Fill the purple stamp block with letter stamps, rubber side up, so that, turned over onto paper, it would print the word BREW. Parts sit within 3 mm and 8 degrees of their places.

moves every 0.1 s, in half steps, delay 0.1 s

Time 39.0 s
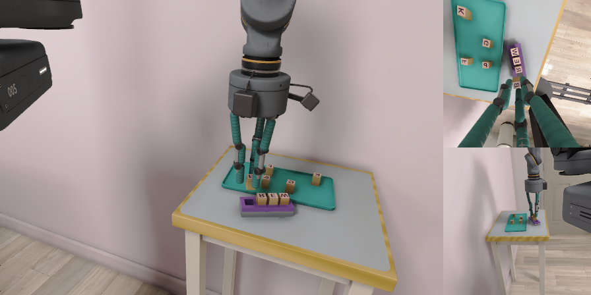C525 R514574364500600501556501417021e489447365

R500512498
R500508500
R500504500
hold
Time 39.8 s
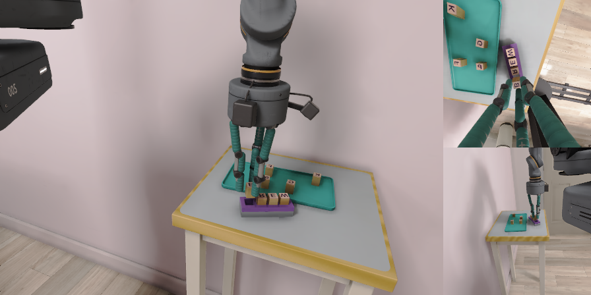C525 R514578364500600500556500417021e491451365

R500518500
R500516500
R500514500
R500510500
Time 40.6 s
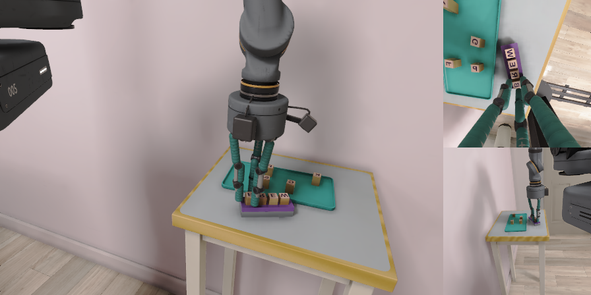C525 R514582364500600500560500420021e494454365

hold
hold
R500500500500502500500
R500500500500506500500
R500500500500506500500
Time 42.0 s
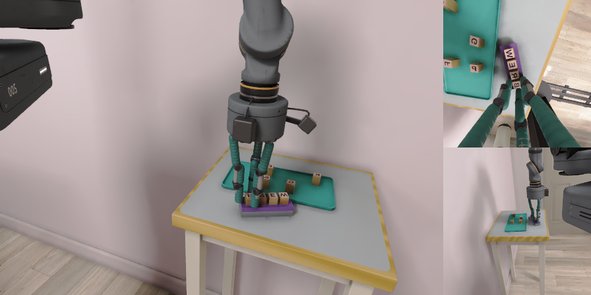C525 R514583364500600500558500419021e494455365

hold
R500502500500500500510
hold
hold
hold
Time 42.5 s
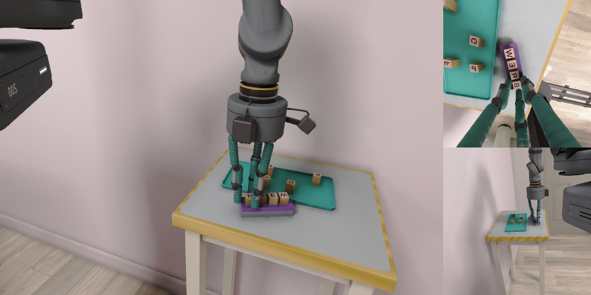C525 R514584364500600500558500419031e494455365

hold
hold
R500494500
R500486500
R500472500
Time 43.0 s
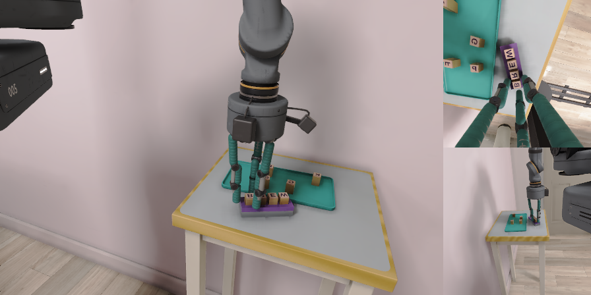C525 R514582364500600500558500418031e493454365

R500456500
R500442500
R500438500
R500446500
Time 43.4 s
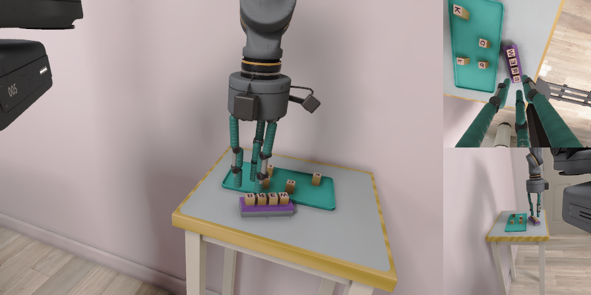C525 R514571364500600500558500419031e487445365

R500460500
R502476500
R502490500
hold
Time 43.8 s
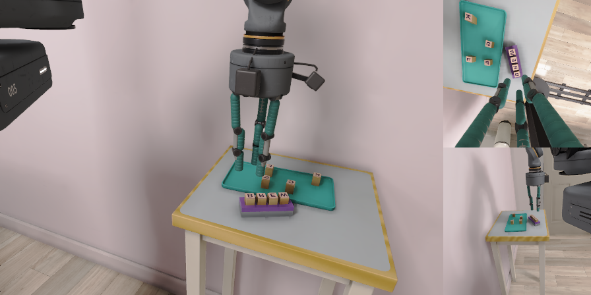C525 R514565364500600500558500418031e484441365

hold
R500500500
hold
hold
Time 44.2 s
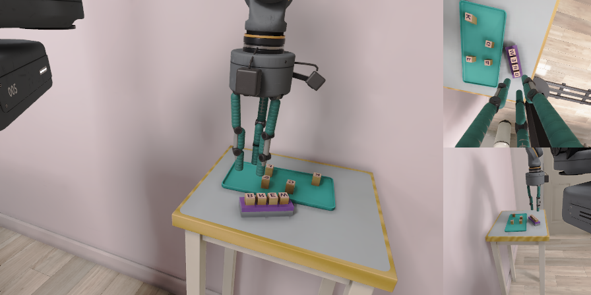C525 R514565364500600500558500418031e484441365

hold
hold
hold
hold
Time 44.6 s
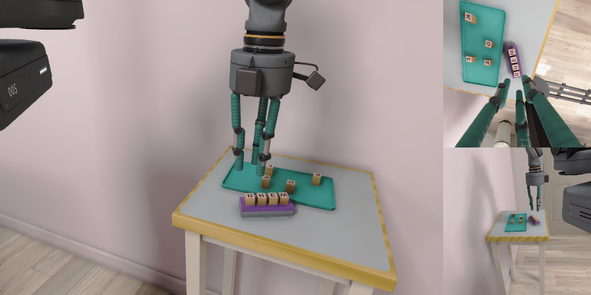C525 R514565364500600500558500418031e484441365

done
